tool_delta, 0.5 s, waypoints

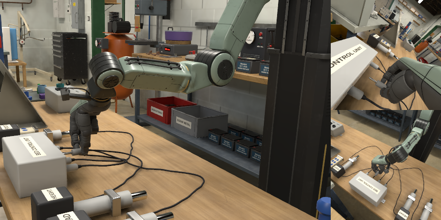R -221 346 986, -3 100 -2, -49 0 87, 9, tips 19 41 148, 30 71 150, 7 67 150, -13 51 67. Base. Camera 397, 1 23 97, 100 -3 0

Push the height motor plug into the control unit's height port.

R502501502500500500491t504525490i499487495m500488495r500500500 B500500500
